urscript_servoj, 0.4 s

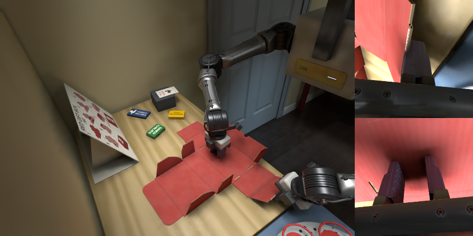R joints 79 19 -96 79 84 -80 57, 571 -58 16, -4 0 -100, -8 100 0, 32. L joints 69 51 -83 96 97 -62 43, 539 221 31, 3 -47 -88, -6 88 -47, 0. Torso joints 395. Base. Camera 974 414 694, -35 -70 -62, -85 52 -10
servoj([1.3873, 0.3238, -1.6725, 1.3762, 1.4635, -1.4047, 0.9877]) # right
rq_move(168) # right
servoj([1.2118, 0.8907, -1.4536, 1.6730, 1.6884, -1.0802, 0.7423]) # left
rq_move(255) # left
set_torso([0.395])
set_base([0.000, 0.000, 0.0000])

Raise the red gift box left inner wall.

servoj([1.3888, 0.3232, -1.6713, 1.3709, 1.4614, -1.4103, 0.9905]) # right
servoj([1.2364, 0.9011, -1.4692, 1.6808, 1.6419, -1.1286, 0.7710]) # left
rq_move(252) # left
set_base([0.000, 0.000, -0.0006])
